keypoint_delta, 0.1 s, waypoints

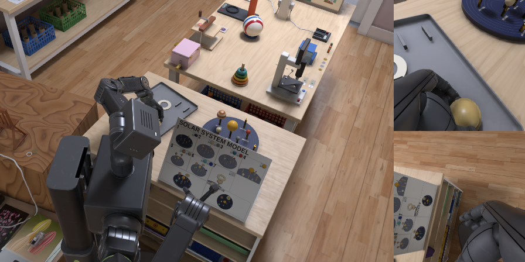R 87 985 613, -27 47 84, 53 80 -28, 81, tips 13 -10 103, 18 89 104, 3 90 105, -11 90 102, -24 88 86. L -59 1415 1320, 4 68 -73, -76 -45 -47, 22, tips 12 -14 104, 13 -60 105, 6 -37 56, -8 -33 50, -18 -33 46. Base. Camera 1444, 7 74 67, 100 -10 0

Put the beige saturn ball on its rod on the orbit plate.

R499499500502503500503501498t500500500i500500500m500500500r500500500l500500500 L502479501512507506490494493t501487498i502513497m500500499r500500499l500500498 B500500500
